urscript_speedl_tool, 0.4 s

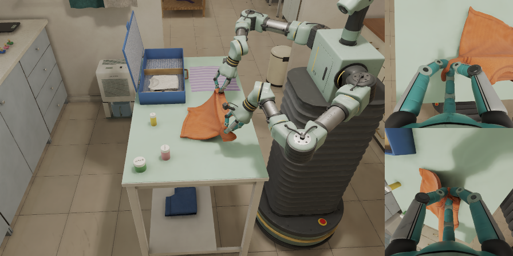R 135 892 1314, -33 94 -5, 88 29 -39, 4, tips 0 -10 148, 10 5 148, -8 4 149. L 149 893 1005, -49 87 7, -51 -35 78, 1, tips 0 9 147, 9 -4 149, -6 0 148. Base. Camera 1855, 0 66 75, 100 1 0

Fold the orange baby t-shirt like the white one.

speedl(in_tool([0.032, 0.068, 0.016, -0.11, 0.05, 0.02]), a=5) # right
rq_move(246) # right
set_thumb([0.000, 0.000, 0.000]) # right
set_index([0.000, 0.000, 0.000]) # right
set_middle([0.000, 0.000, 0.000]) # right
speedl(in_tool([-0.062, -0.046, 0.003, 0.09, -0.08, 0.00]), a=5) # left
rq_move(242) # left
set_thumb([0.000, 0.000, 0.000]) # left
set_index([0.000, 0.000, 0.000]) # left
set_middle([0.000, 0.000, 0.000]) # left
set_base([0.000, 0.000, 0.000])
